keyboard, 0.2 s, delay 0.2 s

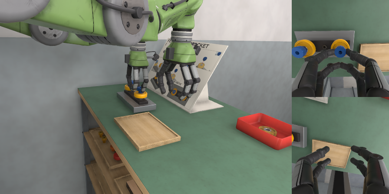R 101 187 590, 0 100 0, 67 0 -74, 54, tips 18 -35 146, 18 35 146, -18 35 146, -18 -35 146. L -27 237 767, 0 100 0, 42 0 -91, 21, tips 20 18 145, 18 -19 145, -18 -5 140, -18 5 140. Base. Camera 323, 2 33 94, 100 -5 0

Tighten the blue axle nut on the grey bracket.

R> d1 f1 L> d1 e1 x18 B 0 0 -0.1
